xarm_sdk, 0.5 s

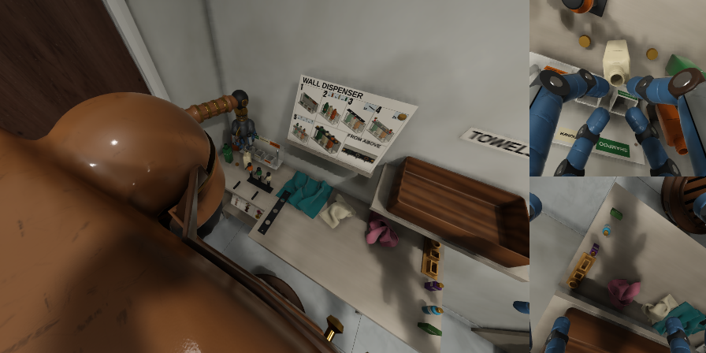R 487 -454 468, 0 0 -100, 0 100 0, 195, tips 0 -110 179, 109 0 179, 0 109 179, -109 0 179. L 551 685 220, 1 1 -100, -98 19 -1, 35, tips 0 27 178, 26 0 178, 0 -27 177, -26 0 178. Base. Head 45 53. Camera 87 53 945, 42 42 -80, 71 -70 0
right.set_servo_cartesian([487.1, -453.7, 468.3, 180.0, -0.1, 180.0])
right.set_gripper_position(850)
right.move_thumb(0.0, -109.6, 178.9)
right.move_index(109.4, -0.1, 179.0)
right.move_middle(0.1, 109.4, 179.0)
right.move_ring(-109.4, -0.1, 179.0)
left.set_servo_cartesian([550.8, 685.1, 220.4, -179.5, 0.5, -101.0])
left.set_gripper_position(152)
left.move_thumb(0.0, 27.3, 178.1)
left.move_index(26.4, 0.0, 177.6)
left.move_middle(0.0, -27.2, 177.3)
left.move_ring(-26.4, 0.0, 177.6)
base.move(0.0, 0.0, 0.0)
head.move(45.2, 53.3)

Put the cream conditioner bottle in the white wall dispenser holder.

right.set_servo_cartesian([487.2, -453.5, 468.4, 180.0, -0.1, 180.0])
left.set_servo_cartesian([551.8, 683.9, 168.7, -179.3, 0.9, -99.1])
left.set_gripper_position(162)
left.move_thumb(0.0, 28.5, 179.1)
left.move_index(28.1, 0.0, 178.9)
left.move_middle(0.0, -28.2, 178.0)
left.move_ring(-28.2, 0.0, 179.0)
